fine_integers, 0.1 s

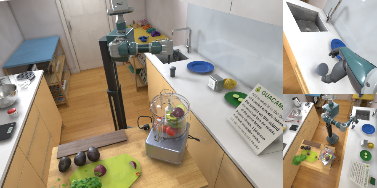R 397 295 163, 1 0 -100, 47 88 0, 78, tips 15 0 124, 24 94 125, 6 94 125, -10 40 66, -21 39 60. Base. Camera 551 -1295 886, -24 79 -56, 97 24 -7
39722,29474,16322,7628,30346,23,7841,1486,24,12420,2371,9358,12515,613,9372,12495,-961,3985,6623,-2138,3923,5959,0,0,0

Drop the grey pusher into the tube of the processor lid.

40198,28892,16304,7675,30380,79,7852,1508,22,12412,2376,9370,12504,638,9408,12443,-962,3987,6636,-2098,3902,5958,-207,328,-11
